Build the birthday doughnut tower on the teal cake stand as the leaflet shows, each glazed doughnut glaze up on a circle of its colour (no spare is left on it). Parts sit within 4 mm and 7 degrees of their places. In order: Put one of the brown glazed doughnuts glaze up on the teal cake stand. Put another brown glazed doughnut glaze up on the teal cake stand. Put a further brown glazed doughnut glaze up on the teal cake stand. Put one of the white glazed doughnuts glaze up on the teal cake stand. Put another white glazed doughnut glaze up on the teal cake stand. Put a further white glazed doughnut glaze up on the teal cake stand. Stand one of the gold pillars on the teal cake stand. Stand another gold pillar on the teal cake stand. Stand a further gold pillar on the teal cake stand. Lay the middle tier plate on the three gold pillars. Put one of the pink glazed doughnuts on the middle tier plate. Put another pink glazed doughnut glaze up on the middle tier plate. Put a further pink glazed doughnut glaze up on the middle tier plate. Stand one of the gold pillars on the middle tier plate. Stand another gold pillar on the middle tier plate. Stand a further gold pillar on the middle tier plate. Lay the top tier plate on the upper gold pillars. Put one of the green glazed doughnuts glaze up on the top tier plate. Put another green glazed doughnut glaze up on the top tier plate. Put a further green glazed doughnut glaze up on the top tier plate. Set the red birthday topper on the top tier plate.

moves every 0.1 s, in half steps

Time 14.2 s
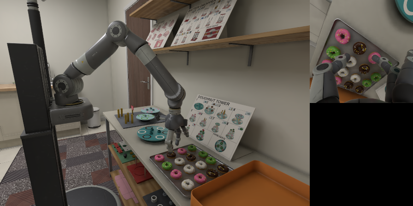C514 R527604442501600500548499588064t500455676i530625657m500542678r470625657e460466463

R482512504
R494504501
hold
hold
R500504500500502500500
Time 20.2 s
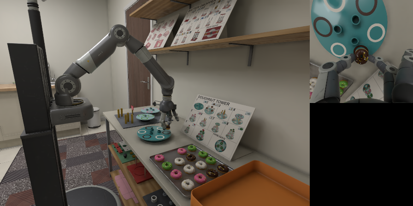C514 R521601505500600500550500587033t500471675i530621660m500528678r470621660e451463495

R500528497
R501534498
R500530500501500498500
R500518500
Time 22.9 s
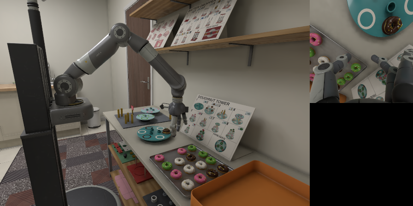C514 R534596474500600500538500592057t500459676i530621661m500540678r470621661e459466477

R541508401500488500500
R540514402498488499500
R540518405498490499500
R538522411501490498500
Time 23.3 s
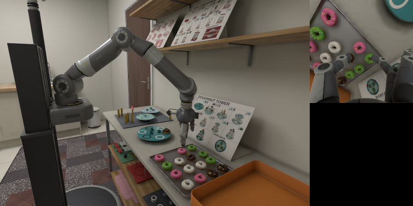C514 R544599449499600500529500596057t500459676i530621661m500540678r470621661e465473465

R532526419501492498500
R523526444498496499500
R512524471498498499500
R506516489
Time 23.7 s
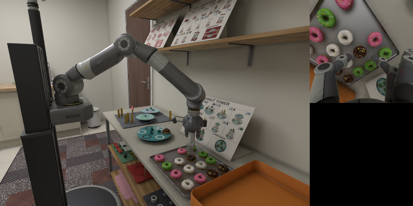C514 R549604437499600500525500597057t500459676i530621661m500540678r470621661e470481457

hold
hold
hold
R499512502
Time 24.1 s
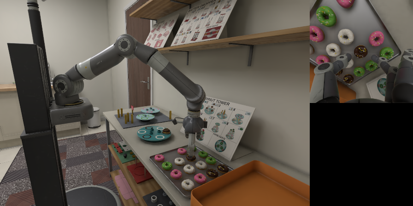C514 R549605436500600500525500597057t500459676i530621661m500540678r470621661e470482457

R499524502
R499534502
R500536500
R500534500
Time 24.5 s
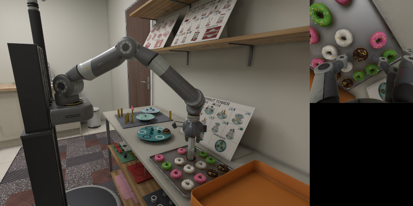C514 R549610436500600500525500597057t500459676i530621661m500540678r470621661e472485456

R499528502
hold
R500506500
hold
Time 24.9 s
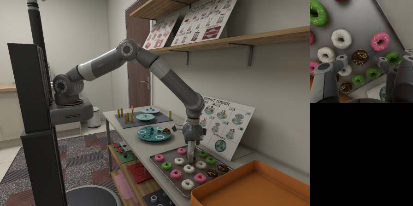C514 R549614436500600500525500597057t500459676i530621661m500540678r470621661e473487456

hold
Rt500504500i500504496m500496500r500504496
Rt500505500m500490500
Rm500495500
Rt500505500m500495500
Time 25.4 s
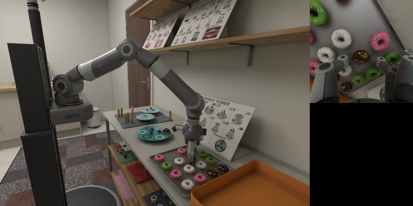C514 R549614436500600500525500597048t500462676i530620661m500533678r470620661e473487456

Rt500505500m500496500
Rt500505500
Rt500503499i500504496m500496499r500504496
Rt500503499i500501499m500495499r500501499
Rt500503499i500499500r500499500
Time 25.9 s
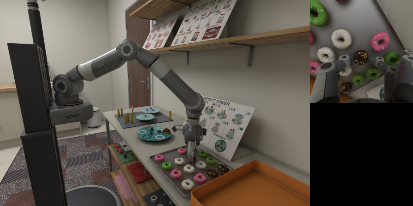C514 R549614436500600500525500597040t500466676i530619662m500529678r470619662e473487456

Ri500499501r500499501
hold
Rt500503500i500502499m500498500r500502499
R500500500
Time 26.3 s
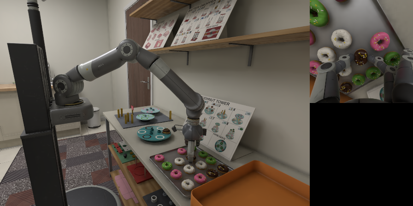C514 R549614436500600500525500597037t500468675i530617664m500527677r470617664e473487456

R500488500m500497500
R497474500t500502500i500499501r500499501
R492464507e483466515
R482460517500498500500i500500499m500499500r500500499
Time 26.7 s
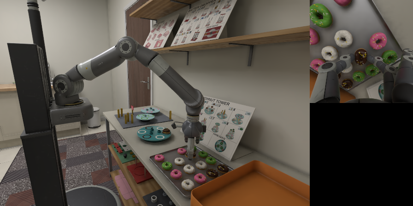C514 R548609437500600500525500597033t500469675i530617664m500526678r470617664e471483458

R460464535500492500500i500503498r500503498
R441468550500488500500i500504497r500504497
R431474560500486500500i500506495r500506495
R427478565499484502500i500505495r500505495
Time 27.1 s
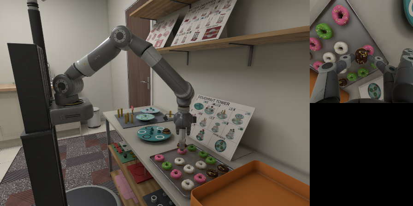C514 R537602447501600500517500599033t500469675i530618663m500526678r470618663e463470462

R426484564499484502500i500503497m500501500r500503497
R424486565502484501500i500501499r500501499
R423488564500484503500
R424490565499484502500m500499500
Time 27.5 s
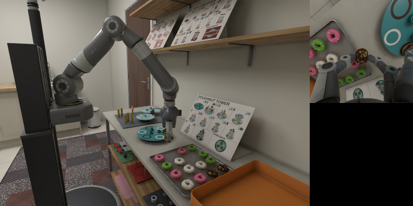C514 R520598461501600500505500600035t500470675i530621660m500528678r470621660e452458468

R424494565499484502500i500501499r500501499
R424496565502484501500
R424500565502484501500
R426502564500484503500
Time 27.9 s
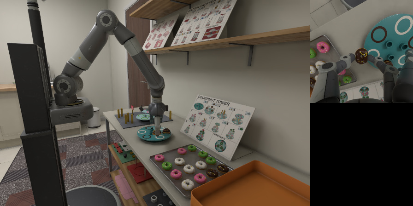C514 R503597476501600500492500600034t500470675i530621659m500527678r470621659e442450473

R430508562500486503500
R438512554500490500500
R456518537500494500500
R474520520
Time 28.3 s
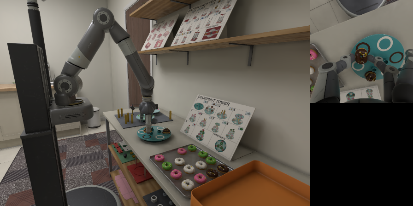C514 R490599487501600500484500599034t500470675i530622659m500527678r470622659e437447478

R490514507
R498506503502498501500
hold
hold
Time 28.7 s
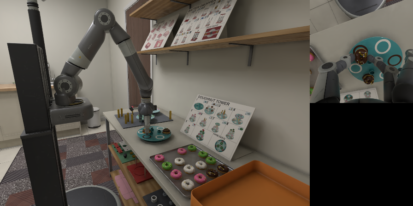C514 R489600488500600500483500599034t500470675i530622659m500527678r470622659e438448479

R493500510501504498500
R484498518501510496500
R480498525500518493500
R481498528501524488500
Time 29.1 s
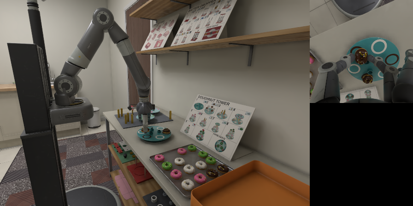C514 R486600492503600501491500600034t500470675i530622659m500527678r470622659e435446481

R482498529499530484500
R483496532499532484500
R485498536498532486500
R489500534497532485500
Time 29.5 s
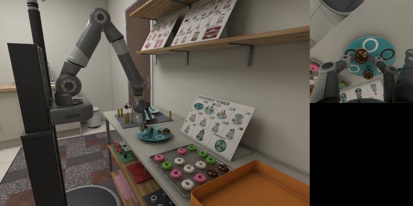C514 R483599498513599499512500599034t500470675i530622659m500527678r470622659e427444490

R492500534497530485500e453498557
R493498532495528486500e456502554
R496498532494528488500e454506560
R499500534494528488500e453512567
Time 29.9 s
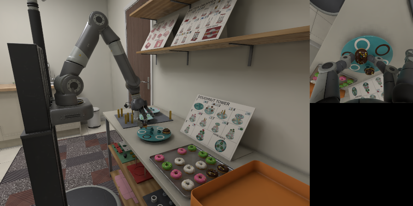C514 R482598506523597491537500593034t500470675i530622659m500527678r470622659e418445504

R500502536493528487500e451518571
R505502536491530485500
R509502537491532485500
R511502539491532485500
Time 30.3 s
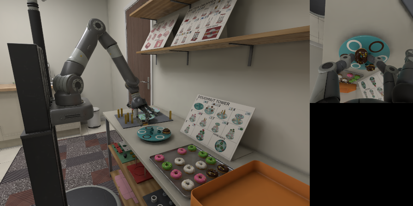C514 R483597514529593479558500582034t500470675i530622659m500527678r470622659e409451520

R513502535490532487500
R514504534489532489500
R517506533489530489500
R520508530487528490500
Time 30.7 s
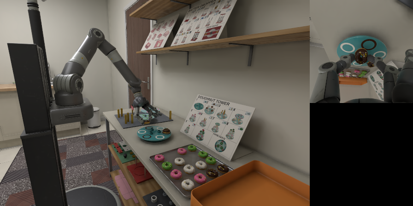C514 R486598521531588464576500565034t500470675i530622659m500527678r470622659e402462536

R519512525490522493500
R517518521494514495500
R510514513497506498500
R504508505
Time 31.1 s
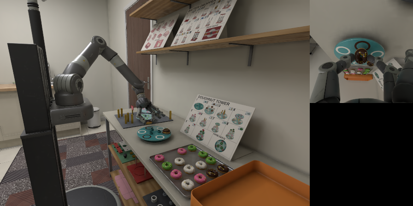C514 R489600525529585456583500555034t500470675i530622659m500527678r470622659e402471543

hold
hold
hold
R501516498
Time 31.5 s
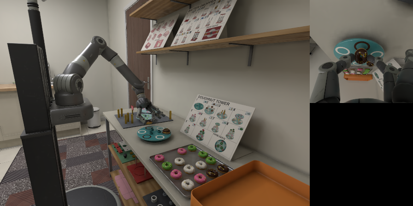C514 R489600525529585456583500555034t500470675i530622659m500527678r470622659e402471543

R501530498
R502536501500502500500
R500530500
R500518497
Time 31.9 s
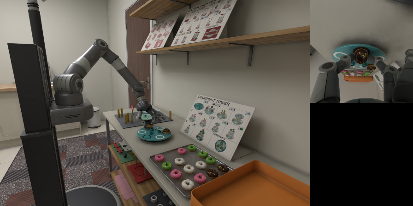C514 R490606526529585456584500555034t500470675i530622659m500527678r470622659e404476546

R500508500
hold
hold
Rt500500501
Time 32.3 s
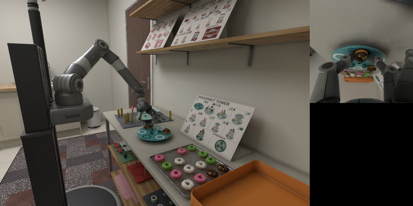C514 R490607525529585456584500555034t500470675i530622659m500527678r470622659e404476546

Rt500497500i500501499m500503500r500501499
Rt500492500i500502498m500508500r500502498
Rt500490500i500503498m500512500r500503498
Rt500491500
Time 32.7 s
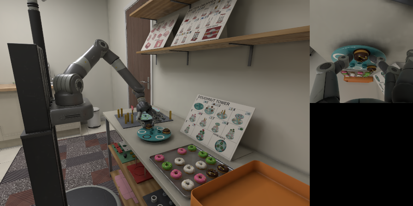C514 R490607525529585456584500555050t500462676i530625657m500536678r470625657e404476546

hold
hold
hold
R500500500
R500486500
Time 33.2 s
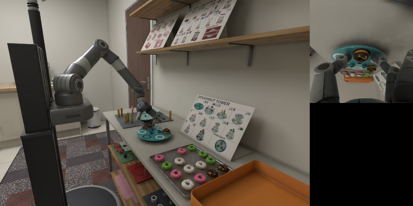C514 R490607525529585456584500555057t500459676i530625657m500539678r470625657e404476546

R501474498
R506470489
R514472475500498500500
R529476452502496501500
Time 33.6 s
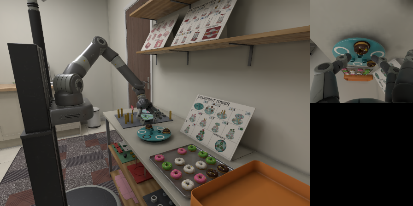C514 R491601523529585456583500555058t500458676i530625657m500539678r470625657e404471543

R543482432505494504500
R554488418508490506500
R557492413510486507500
R556494412510484507500
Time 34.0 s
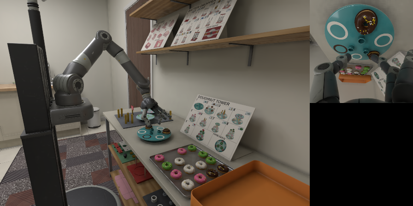C514 R500597509529588462580500560058t500458676i530625657m500539678r470625657e417463531

R554496413511484509500e567464420
R554496413511484509500e563474422
R556498412510484507500e561480421
R556500412510486507500e562486419
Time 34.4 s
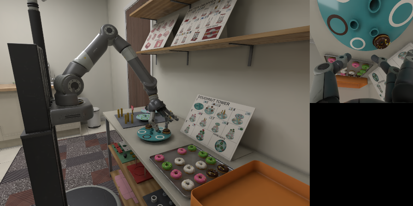C514 R514596487527592473570501571058t500458676i530625657m500539678r470625657e432458515

R557500410510486510500e559492420
R554500413510484510500e554500423
R552502416508484509500e551502421
R554504418508484509500e552506413
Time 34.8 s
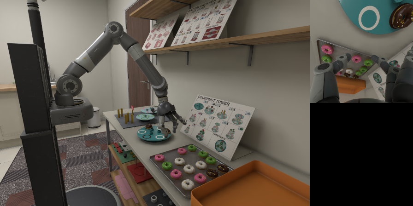C514 R526596468522596482562501579058t500458676i530625657m500539678r470625657e445459498

R555504416508486509500
R554504413508486509500
R557504413508484509500
R557508413507484510500
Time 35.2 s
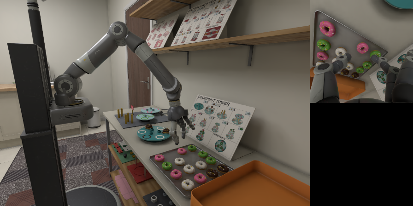C514 R538597449516598489552501585058t500458676i530625657m500539678r470625657e457464479

R557508410507484510500
R556508412507484510500
R557510410507484510500
R555512416507486510500e543574437
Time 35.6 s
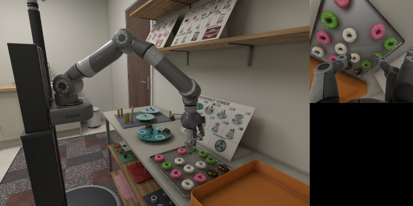C514 R551598429508600496541500591058t500458676i530625657m500539678r470625657e468477461

R551514423505488509500
R549514429502488507500
R543514435501490506500
R539516439502494504500
